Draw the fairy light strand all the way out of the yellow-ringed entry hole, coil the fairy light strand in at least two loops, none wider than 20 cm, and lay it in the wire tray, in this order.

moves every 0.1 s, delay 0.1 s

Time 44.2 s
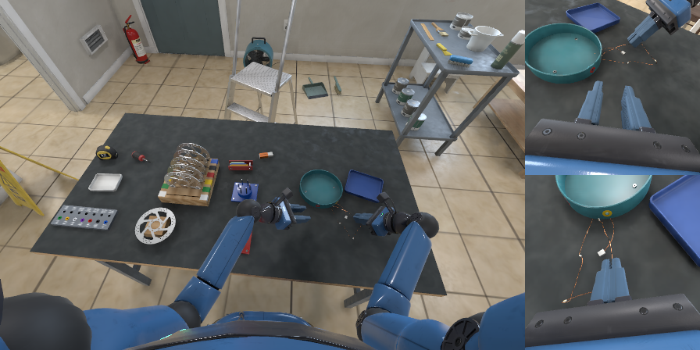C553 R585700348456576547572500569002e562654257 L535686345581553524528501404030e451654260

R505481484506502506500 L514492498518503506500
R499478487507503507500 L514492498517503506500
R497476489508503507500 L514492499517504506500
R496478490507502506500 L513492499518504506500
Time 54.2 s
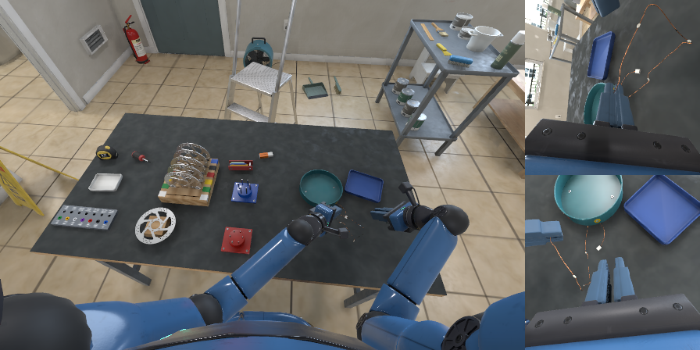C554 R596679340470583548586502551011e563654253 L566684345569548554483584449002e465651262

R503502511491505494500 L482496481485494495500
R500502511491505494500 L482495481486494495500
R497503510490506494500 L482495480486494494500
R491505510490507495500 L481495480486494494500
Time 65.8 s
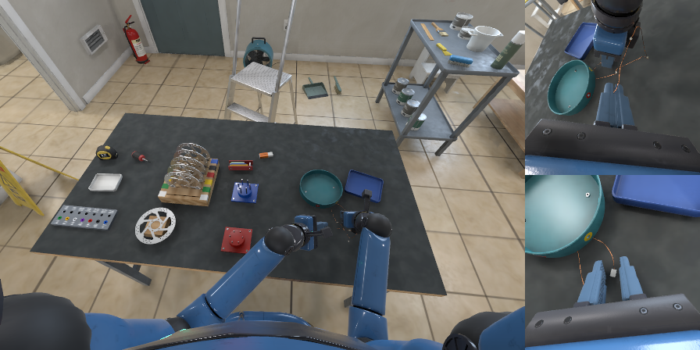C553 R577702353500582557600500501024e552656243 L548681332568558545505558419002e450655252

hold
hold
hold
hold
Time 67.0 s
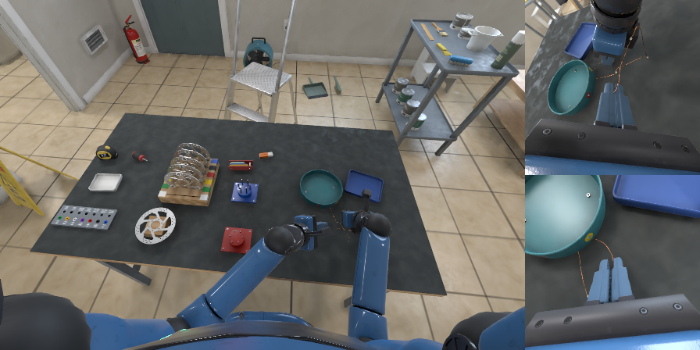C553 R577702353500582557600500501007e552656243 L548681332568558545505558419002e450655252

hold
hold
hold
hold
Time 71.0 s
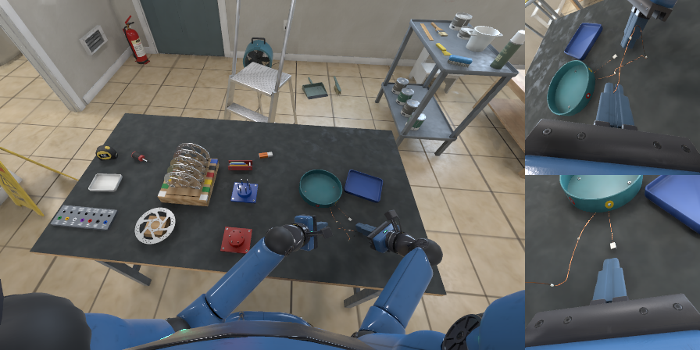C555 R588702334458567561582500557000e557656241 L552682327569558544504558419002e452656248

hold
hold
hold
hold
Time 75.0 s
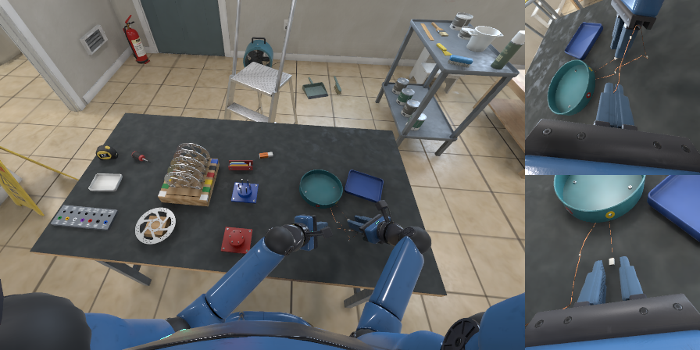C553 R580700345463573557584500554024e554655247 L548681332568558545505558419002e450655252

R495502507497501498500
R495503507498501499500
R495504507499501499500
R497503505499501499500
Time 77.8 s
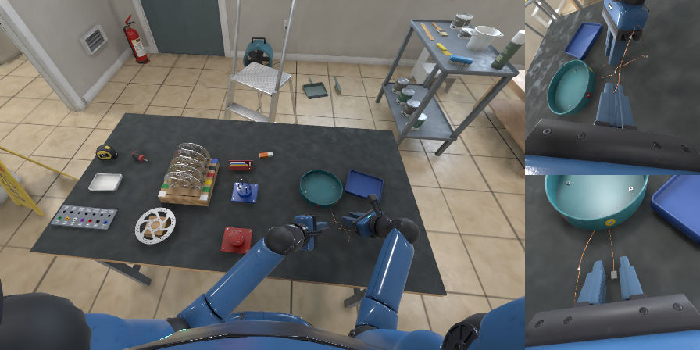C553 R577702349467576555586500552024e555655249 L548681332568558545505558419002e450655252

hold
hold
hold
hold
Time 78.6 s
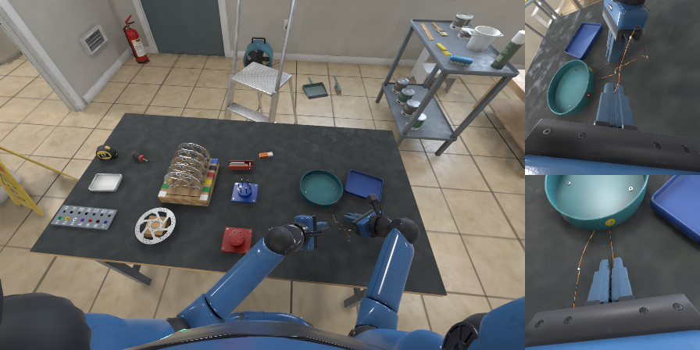C553 R577702349467577555586500552007e555655249 L548681332568558545505558419002e450655252

hold
hold
hold
hold
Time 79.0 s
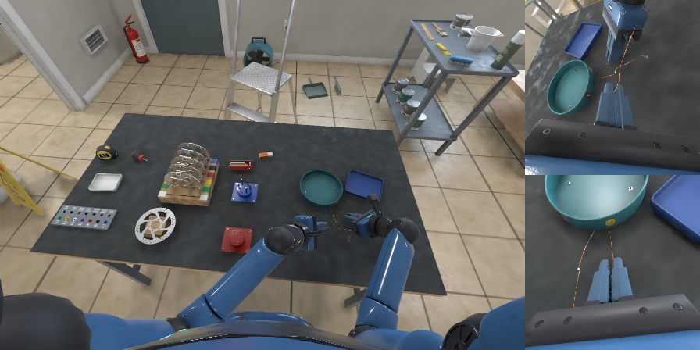C553 R577702349467576555586500552007e555655249 L548681332568558545505558419002e450655252

hold
hold
hold
hold
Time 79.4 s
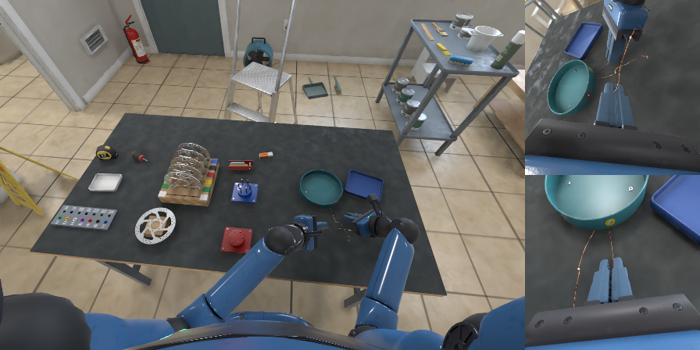C553 R577702349467577555586500552007e555655249 L548681332568558545505558419002e450655252

hold
hold
hold
hold
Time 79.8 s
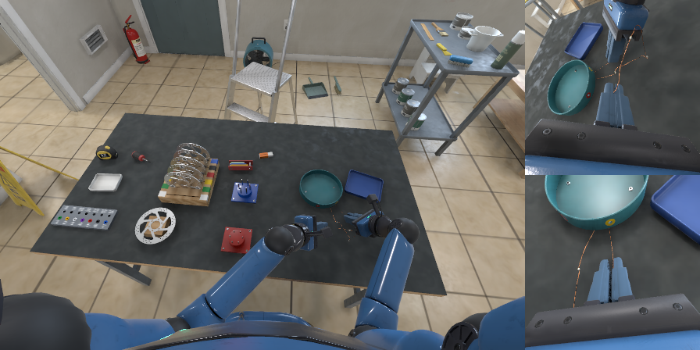C553 R577702349467577555586500552007e555655249 L548681332568558545505558419002e450655252

hold
hold
hold
hold
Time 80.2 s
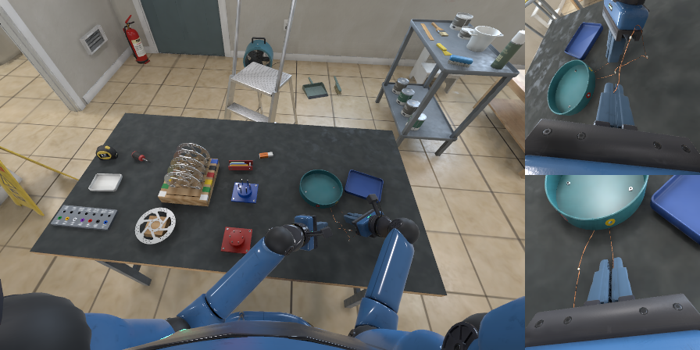C553 R577702349467577555586500552007e555655249 L548681332568558545505558419002e450655252

hold
hold
hold
hold
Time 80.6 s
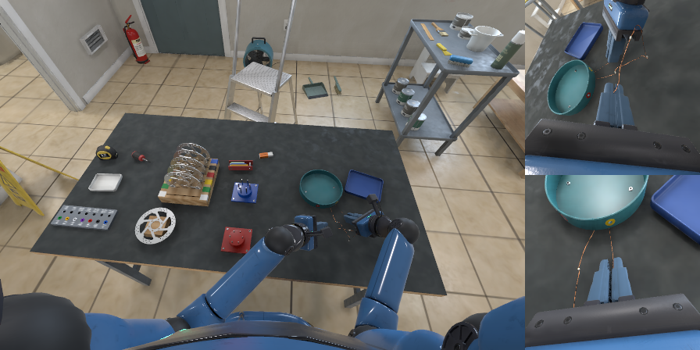C553 R577702349467577555586500552007e555655249 L548681332568558545505558419002e450655252

R502499496502499501500
R504499493504499503500
R505499491505499503500
R506499491505498503500
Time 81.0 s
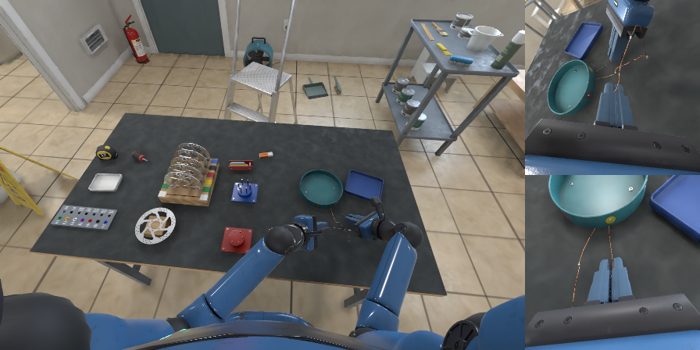C553 R578701348464574557585500553007e555655247 L548681332568558545505558419002e450655251

R506499491505498503500
R505499491505499503500
R503500493
R502500495
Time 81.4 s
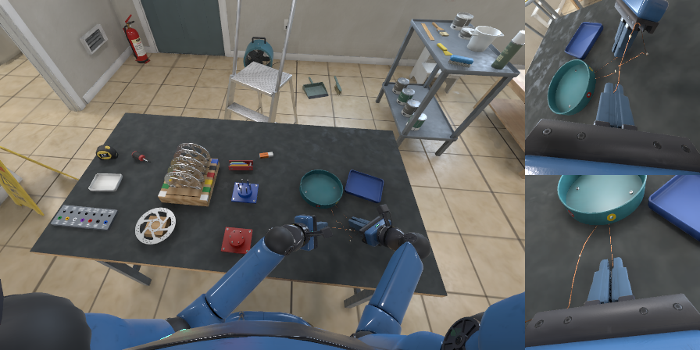C554 R583700341461566564585500553007e555655243 L551680329569558544503558418002e451655250

hold
hold
hold
hold
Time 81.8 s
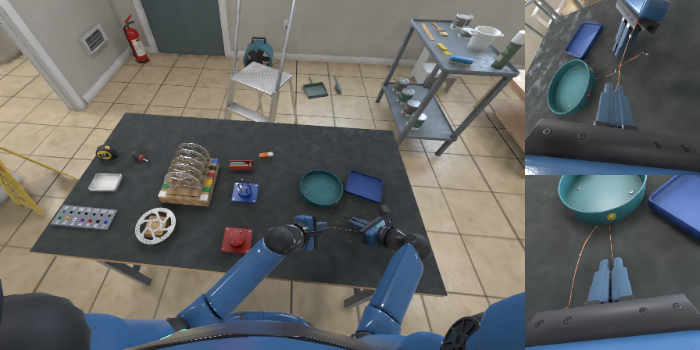C554 R583700341460566564585500553007e555655243 L551680329569558544503558418002e451655250

hold
hold
hold
hold
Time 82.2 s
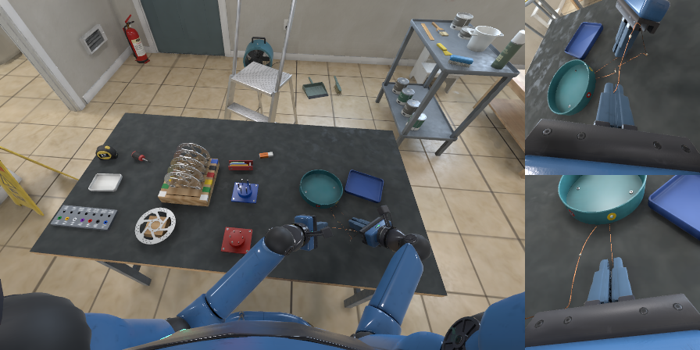C554 R583700341460566564585500553007e555655242 L551680329569558544503558418002e451655250

hold
hold
hold
hold
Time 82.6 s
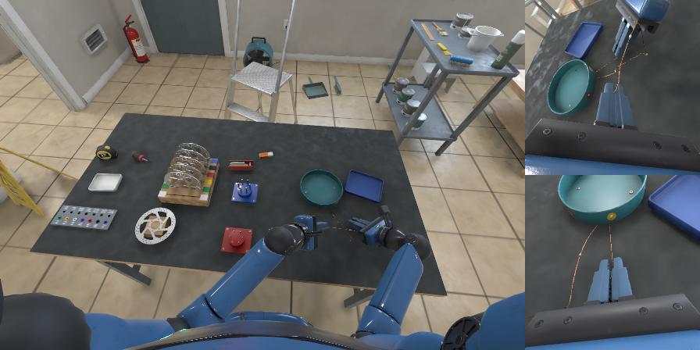C554 R583700341460566564585500553007e555655242 L551680329569558544503558418002e451655250

hold
hold
hold
hold
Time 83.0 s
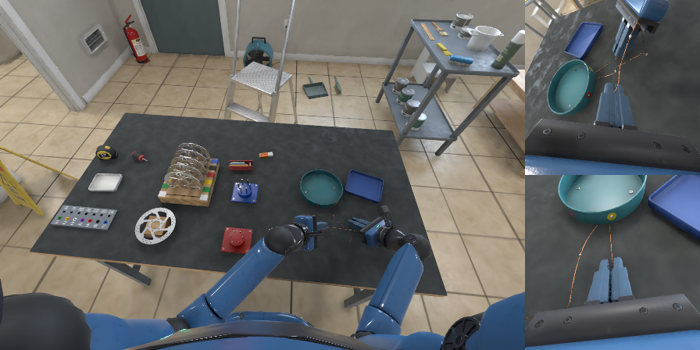C554 R583700341460566564585500553007e555655242 L551680329569558544503558418002e451655250

hold
hold
hold
hold
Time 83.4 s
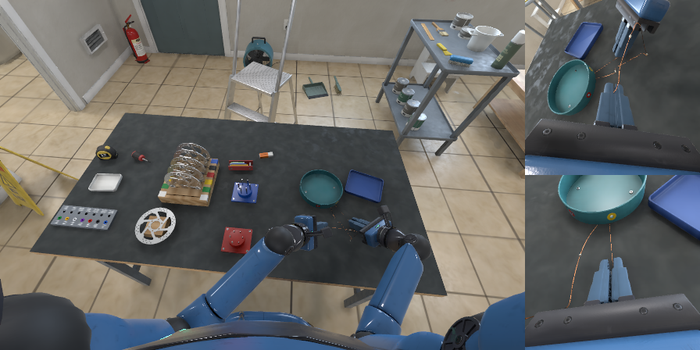C554 R583700341460566564585500553007e555655242 L551680329569558544503558418002e451655250

hold
hold
hold
hold
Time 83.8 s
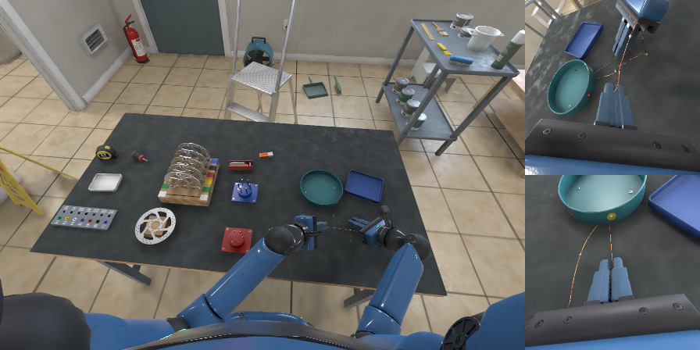C554 R583700341460566564585500553007e555655242 L551680329569558544503558418002e451655250

R503500494500500500500
R503500492501501501500
R503500492501502501500
R503499491501502501500
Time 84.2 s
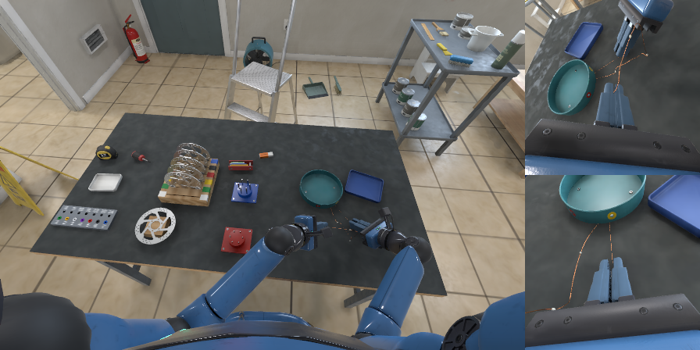C554 R583700340460565565585500552007e554655242 L551680329569558544503558418002e451654250

R503499491501502501500
R503500491502502501500
R503500491502502501500
R502500492501501501500
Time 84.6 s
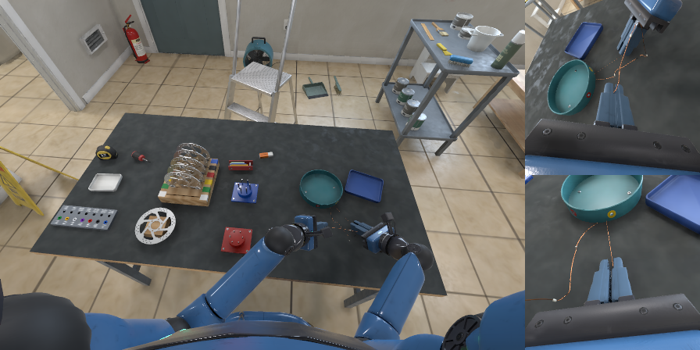C554 R584700338461561569587500550007e553655240 L551680329569558544503558418002e451655251

R502500494500501500500
hold
hold
hold
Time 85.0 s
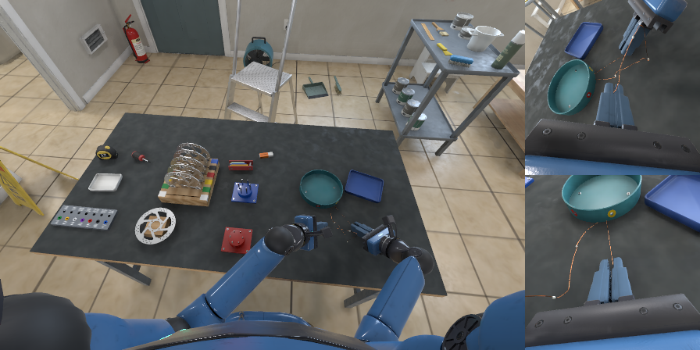C554 R584700337461559570587500548007e551655239 L551680329569558544503558418002e451654250

hold
hold
hold
hold
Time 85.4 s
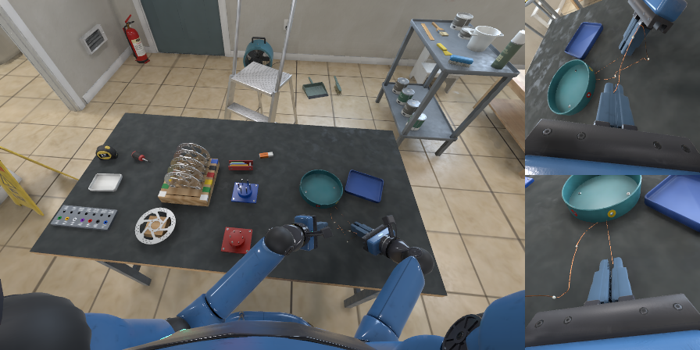C554 R584700337461559570587500548007e551655239 L551680329569558544503558418002e451655250

hold
hold
hold
hold
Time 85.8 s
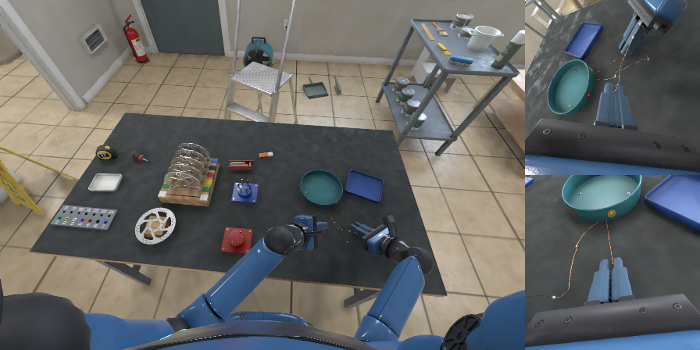C554 R584700337461559570587500548007e551655239 L551680329569558544503558418002e451654250

hold
hold
hold
hold
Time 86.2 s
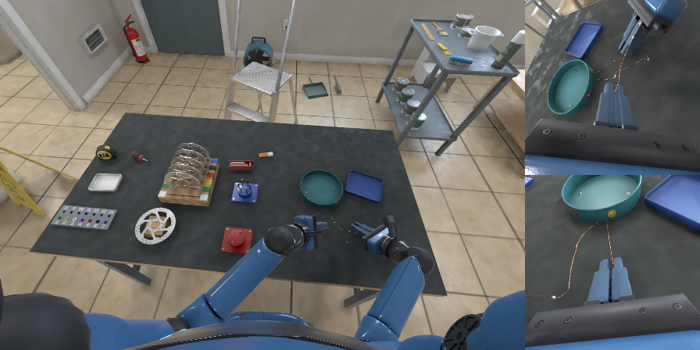C554 R584700337461559570587500548007e551655239 L551680329569558544503558418002e451654250

hold
hold
hold
hold
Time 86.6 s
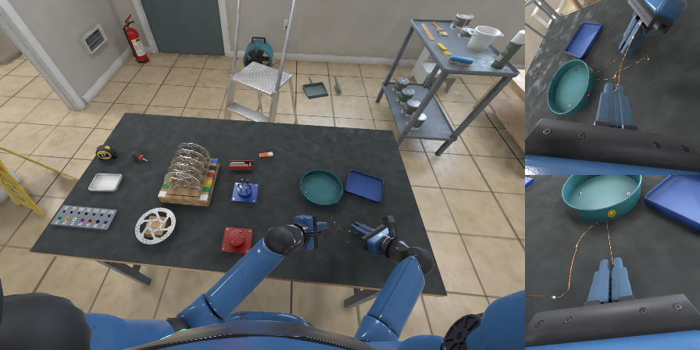C554 R584700337461559570587500548007e551655239 L551680329569558544503558418002e451654250

hold
hold
hold
hold
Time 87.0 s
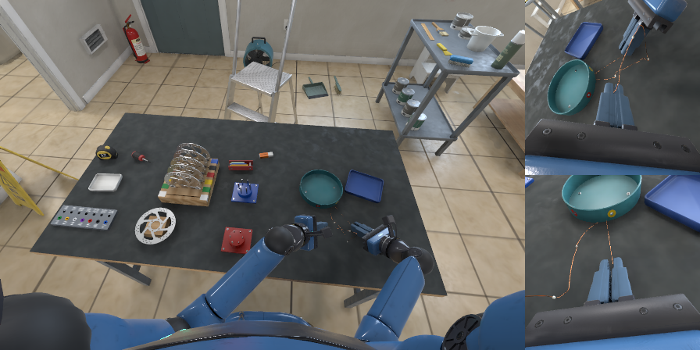C554 R584700337461559570587500548007e551655239 L551680329569558544503558418002e451654250

hold
hold
hold
R502499497
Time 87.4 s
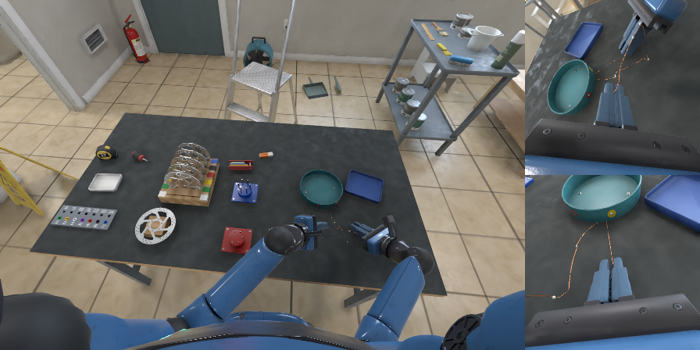C554 R584700337461559570587500548007e551655239 L551680329569558544503558418002e451654250

R500496502495499497500
R497493508491498495500
R496491510490497494500
R496491511490497494500
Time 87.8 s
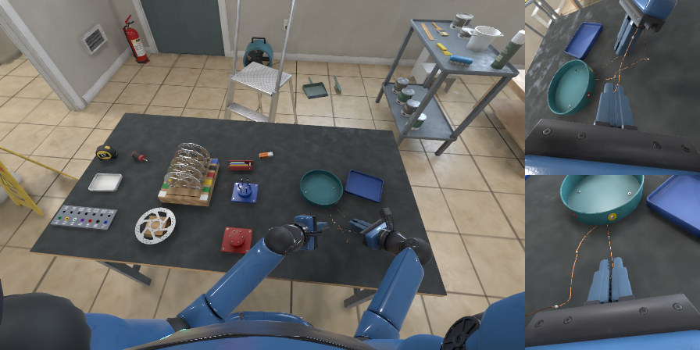C554 R583698340462566565586500550007e553655240 L551680329569558544503558418002e451655251

R496489512490498494500
R495488512491498494500
R494486510492499495500
R495485509492500495500
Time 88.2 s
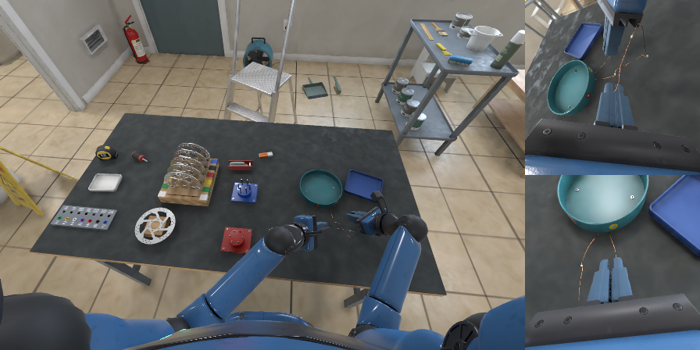C553 R577694348466578553584500555007e555655249 L548681332568558545505558419002e449655252

R495485508492500495500
R494485509492500495500
R493487510492500495500
R493489511492500495500
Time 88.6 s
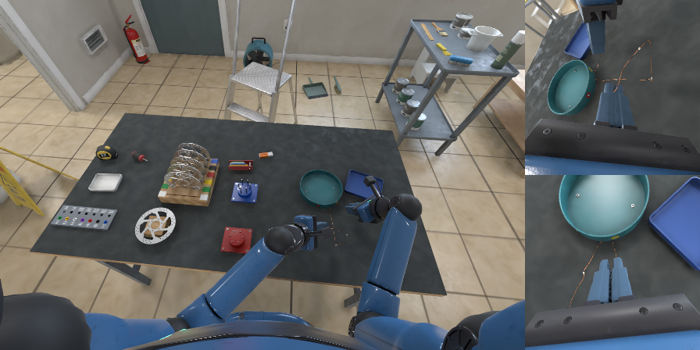C553 R575688352472586543584500554007e558655255 L548681332568558545505558419002e450655252

R493489512492500495500
R492490512493500495500
R495494507
hold
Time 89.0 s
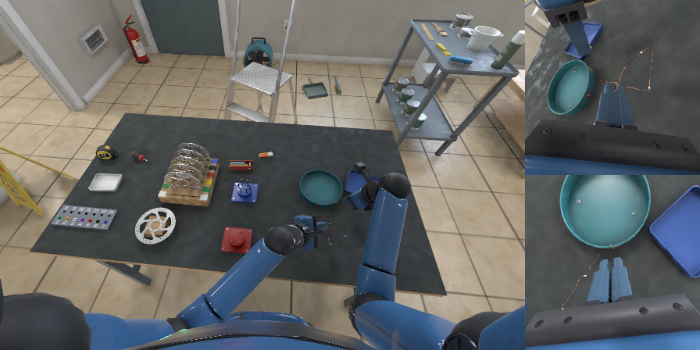C553 R572684357479592534584500554007e559653264 L548681332568558545505558419002e449655252

R500499499
hold
R500499499499500500500
R500500500
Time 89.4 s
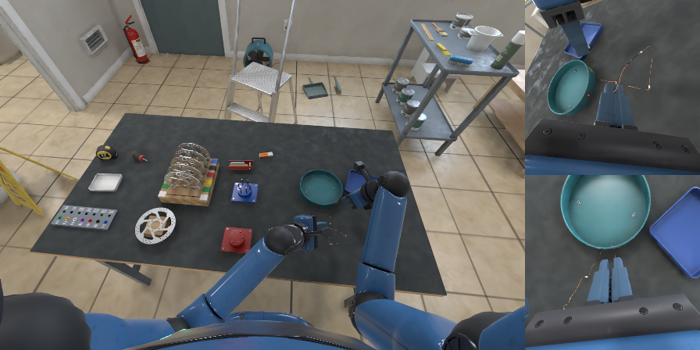C553 R572684357479592533584500554007e559653265 L548681332568558545505558419002e449655252

hold
hold
hold
hold
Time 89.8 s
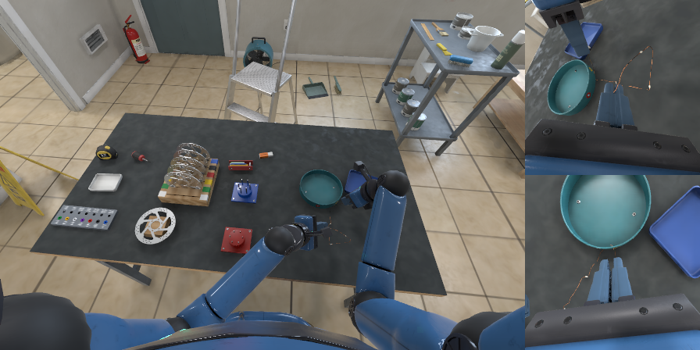C553 R572684357479592532584500554007e560653265 L548681332568558545505558419002e450655251

hold
hold
hold
hold
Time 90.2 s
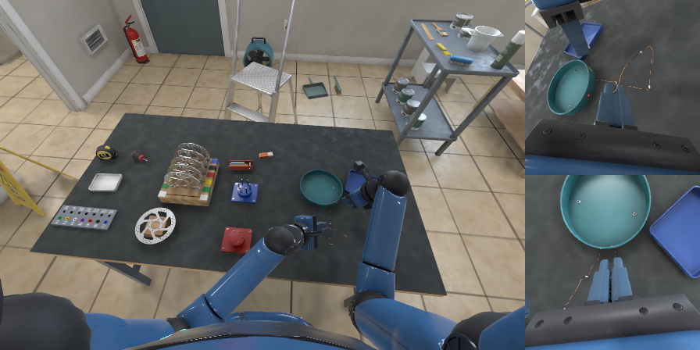C553 R572684357479592532584500554007e559653266 L548681332568558545505558419002e450655252

hold
hold
hold
hold
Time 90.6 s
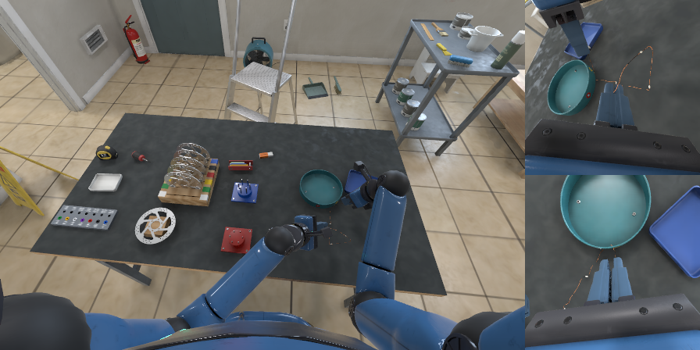C553 R572684357479592532584500554007e559653266 L548681332568558545505558419002e450655252

hold
hold
hold
hold
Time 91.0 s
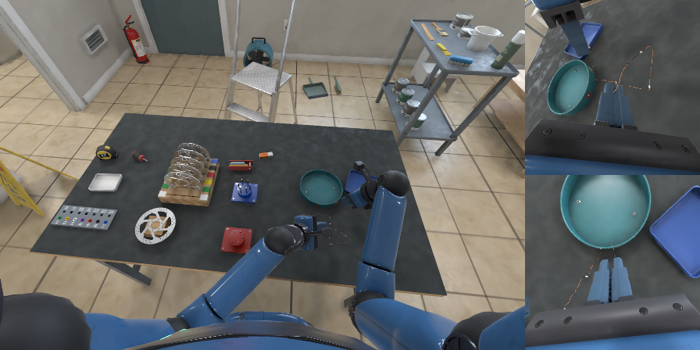C553 R572684357479592532584500554007e559653266 L548681332568558545505558419002e450655252

hold
hold
hold
hold
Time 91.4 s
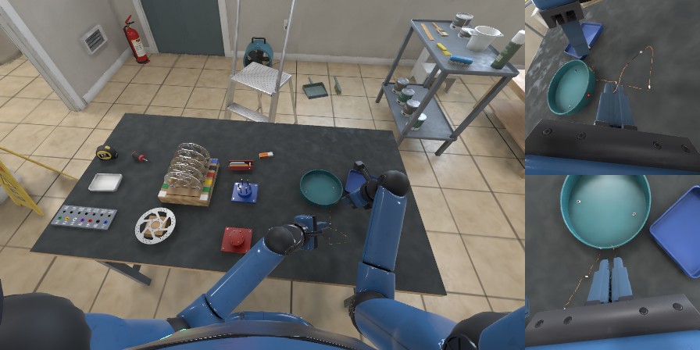C553 R572684357479592532584500554007e559653266 L548681332568558545505558419002e450655252

hold
hold
R500497500
R500494501
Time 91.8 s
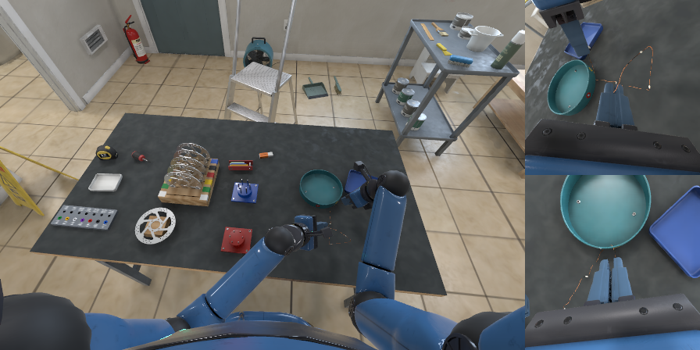C553 R572684357479592532584500554007e559653266 L548681332568558545505558419002e450655252

R499493501
R499494500499499499500
R499493500
R500493501499500499500
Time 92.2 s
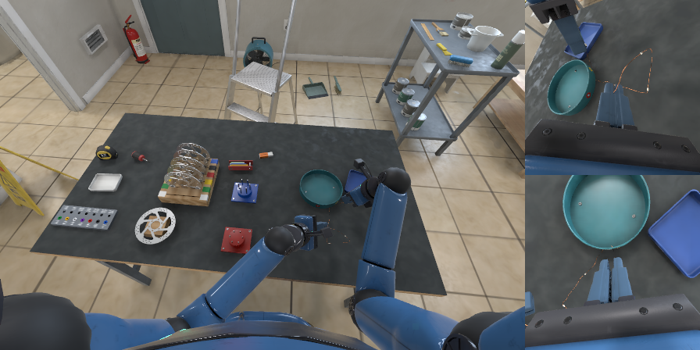C553 R571681357479593531583500555007e560652267 L548681332568558545505558419002e449655251

R500492501
R500492500499500500500
R500492500
R500491500499500499500
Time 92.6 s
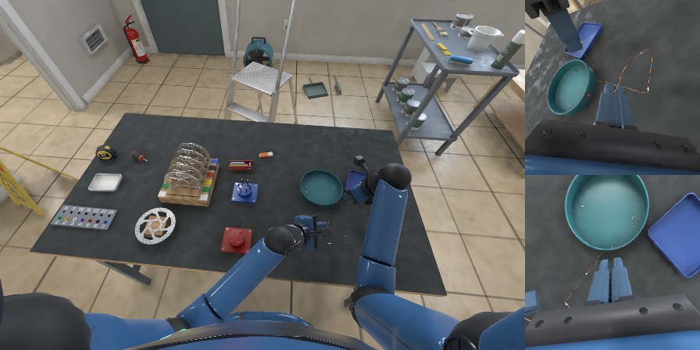C553 R571679358480593530583500555007e560652268 L548681332568558545505558419002e449655251

R499491499
R499490499
R500489499499500499500
R501489499
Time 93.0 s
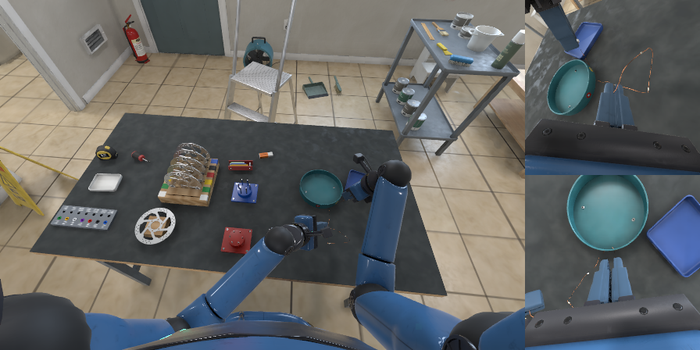C553 R571677358481594529584500555007e560651269 L548681332568558545505558419002e449655251

hold
hold
R500494498
hold
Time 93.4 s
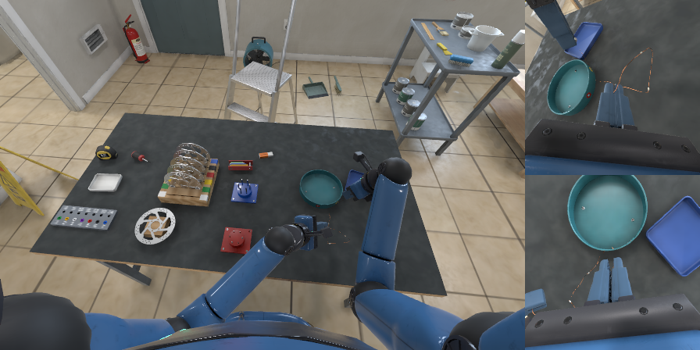C553 R571676358481594529584500555007e560651270 L548681331568558545505558418002e449655251

hold
hold
hold
hold
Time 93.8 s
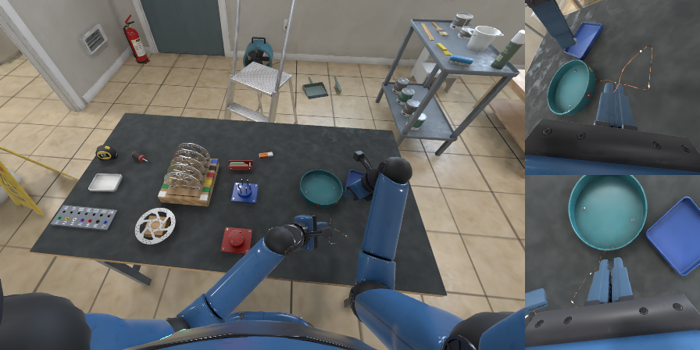C553 R571675358481594529584500555007e560651271 L548681332568558545505558419002e449655251

hold
hold
hold
hold
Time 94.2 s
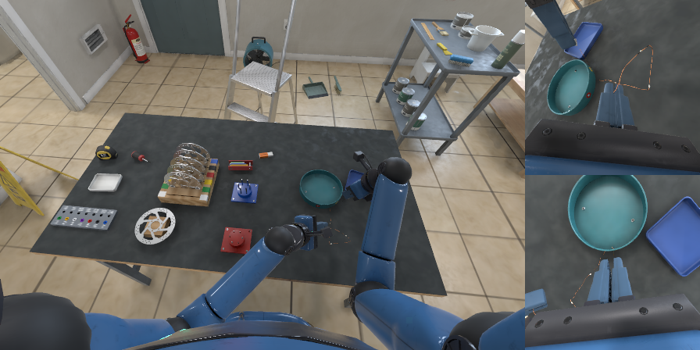C553 R570675358481594529584500555007e560651270 L548681331568558545505558418002e449655251

hold
hold
hold
hold
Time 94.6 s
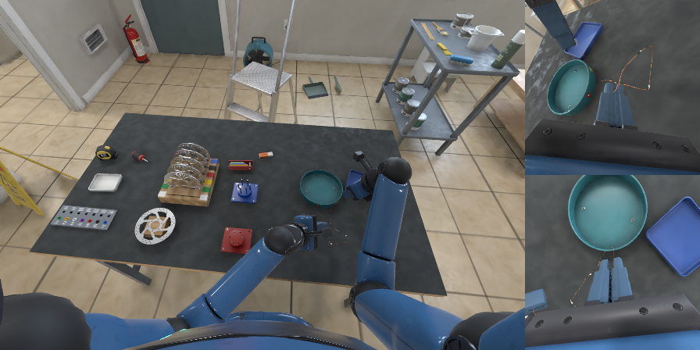C553 R570675358481594529584500555007e560651270 L548681332568558545505558418002e449655251

hold
hold
hold
hold
